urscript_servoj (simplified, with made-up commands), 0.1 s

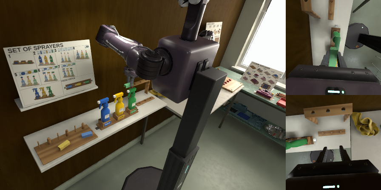R joints 103 71 -124 121 -62 -15 137, 413 -301 1052, 18 0 -98, -1 -100 0, 40. L joints 98 3 -112 88 -69 9 85, 444 -40 1074, 0 1 -100, -100 1 0, 24. Torso joints 920. Base. Camera -351 731 1691, 55 -65 -53, -70 -70 13
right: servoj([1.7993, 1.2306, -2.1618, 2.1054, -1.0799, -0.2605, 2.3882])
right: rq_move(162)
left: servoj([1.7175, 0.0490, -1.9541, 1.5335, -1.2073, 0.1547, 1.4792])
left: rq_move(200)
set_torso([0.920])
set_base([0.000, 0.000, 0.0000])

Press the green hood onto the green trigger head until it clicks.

right: servoj([1.8027, 1.2284, -2.1590, 2.1090, -1.0859, -0.2586, 2.3946])
left: servoj([1.6892, -0.0441, -1.9582, 1.4367, -1.1989, 0.1600, 1.4831])
left: rq_move(255)
set_torso([0.919])
set_base([0.000, 0.000, 0.0002])
